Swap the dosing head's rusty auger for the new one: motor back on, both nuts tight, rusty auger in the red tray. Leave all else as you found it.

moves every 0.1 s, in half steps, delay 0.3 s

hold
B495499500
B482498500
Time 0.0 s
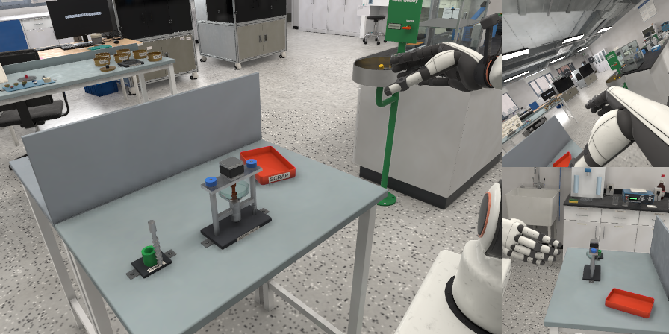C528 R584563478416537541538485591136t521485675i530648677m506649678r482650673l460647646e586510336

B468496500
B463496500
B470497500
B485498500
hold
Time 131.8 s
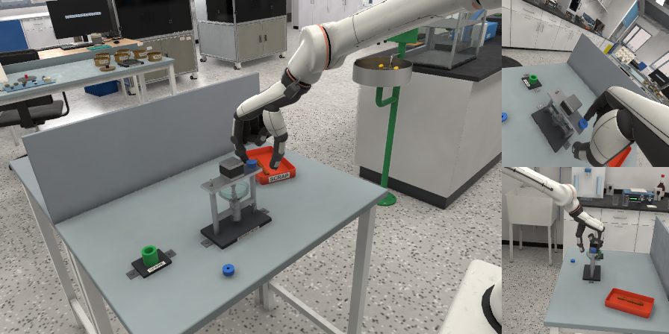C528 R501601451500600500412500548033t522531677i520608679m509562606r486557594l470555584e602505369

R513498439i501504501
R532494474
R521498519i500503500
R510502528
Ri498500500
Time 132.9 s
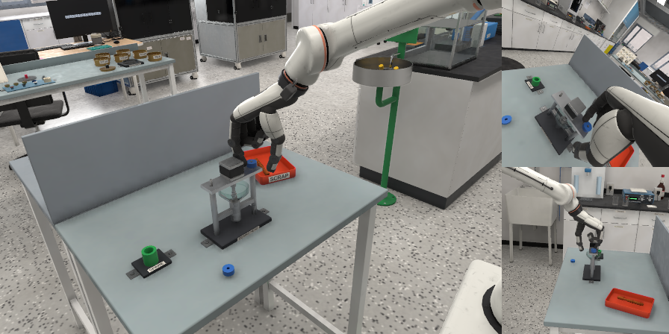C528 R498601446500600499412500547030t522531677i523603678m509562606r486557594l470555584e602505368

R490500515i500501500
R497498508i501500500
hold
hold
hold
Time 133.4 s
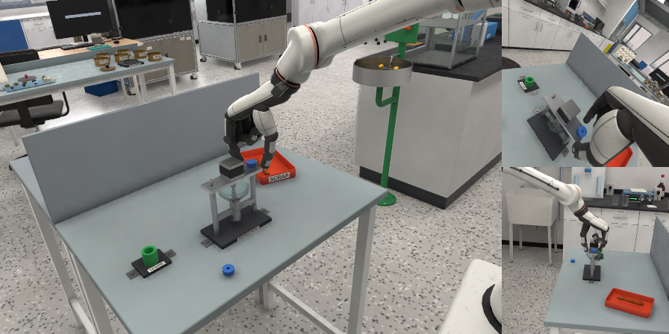C528 R495602451500600499413501549030t522531677i520602678m509562606r486557594l470555584e598506372

Rt500504500i500497500
Rt500506500i500495500
hold
Rt500505500i500495500
Rt500504500i500495500
Rt500504500i500495500
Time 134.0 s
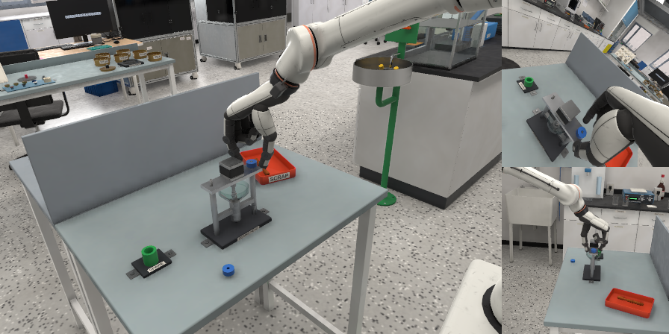C528 R495601451500600500413500549025t522535677i521600678m509562606r486557594l470555584e598506372

Rt500505500i500495500
Rt499505500i500495500
Rt499505500i500495500
Rt499500500i500495500
Rt500499499i500495500
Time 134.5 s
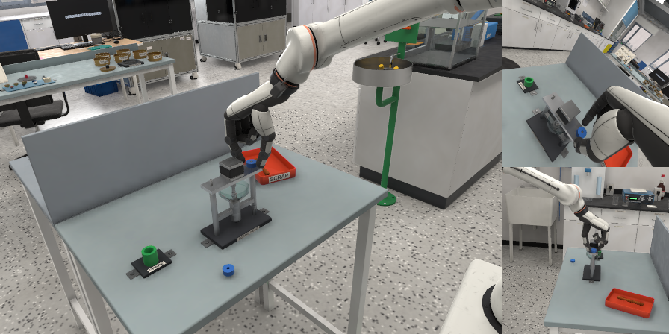C528 R495601451500600500413500549014t522542677i522593678m509562606r486557594l470555584e598506372

Rt500502499i500499500
Rt501513497i502491497m500500498r500501498l500500498
Rt502522494i503482494m500499495r500500496l501500496
Rt502528491i504476491r500500496l501501496
Rt502526492m500500495r500500496l501501496
Rm500500495r500500496l501501496
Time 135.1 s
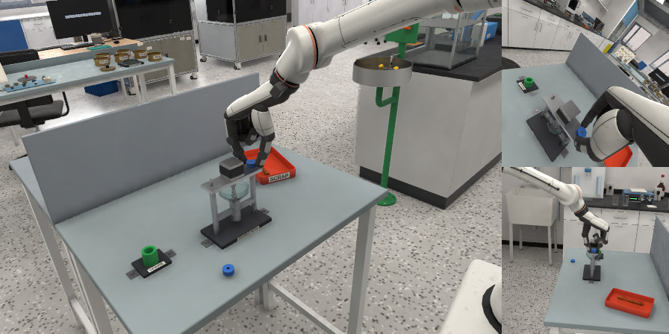C528 R495601451500600500413500549009t522544677i522586678m509562605r486557594l470555584e598506372

Rr500500496
Rm500500496r499501496l500501497
R500498500500502500500m500500496r499501496l500501497
R500500500500518500500
R501500498500534500500m500500496r500501496l500501497
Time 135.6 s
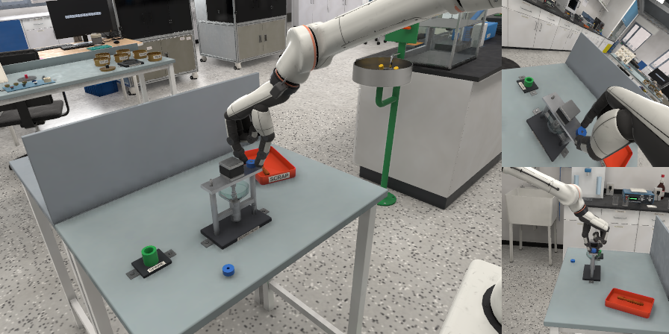C528 R495601451500600500413500549007t522545677i522586678m509562597r486557587l471557577e598506372

R501500498500542500500
R501502498502542501500m500501497r500502498l500501498
R501502498503544499500
R503502499501548498500t508525492i503478492m500502498r499502499
R502500501501544498500
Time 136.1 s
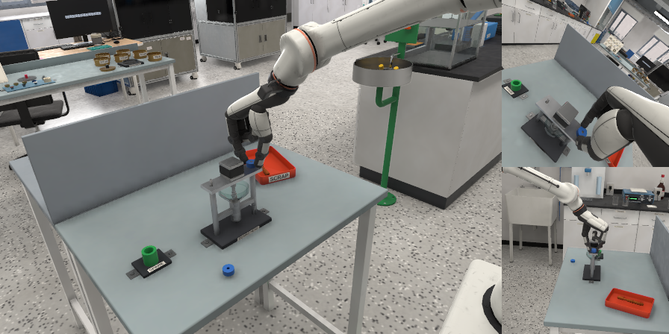C528 R495602451500600499425501566007t518546676i523585678m510562591r486558581l469558573e598505370

R502500501501524498500t512525492r499502499
hold
R503498499500500500500
Rt513525492
hold
